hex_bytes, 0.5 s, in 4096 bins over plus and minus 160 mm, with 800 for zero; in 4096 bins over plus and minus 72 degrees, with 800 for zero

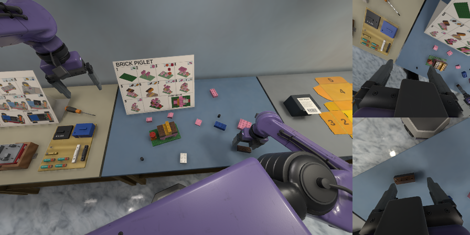R 331 638 250, -1 100 0, -98 -1 17, 82. L -330 355 346, 0 100 0, 92 0 38, 94. Base. Camera 695, 0 84 54, 100 0 0

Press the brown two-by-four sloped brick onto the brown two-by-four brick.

8017BC83080480480A209800800800800800800000800800800
